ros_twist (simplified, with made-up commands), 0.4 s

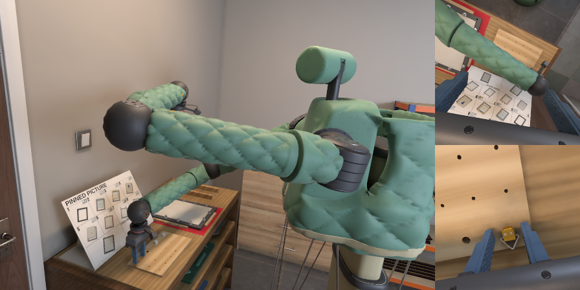R 736 50 43, 0 0 -100, 19 98 0, 39. L 634 -96 511, 0 0 -100, 0 100 0, 110. Base. Camera 317 983 794, 13 -96 -25, -99 -15 6

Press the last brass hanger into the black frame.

right_twist: {linear: {x: -0.001, y: 0.001, z: -0.015}, angular: {x: -0.01, y: -0.02, z: -0.01}}
right_gripper: {position: 0.004}
left_twist: {linear: {x: 0.000, y: 0.000, z: 0.000}, angular: {x: 0.00, y: 0.00, z: 0.00}}
left_gripper: {position: 0.110}
cmd_vel: {linear: {x: 0.000, y: 0.000}, angular: {z: 0.000}}
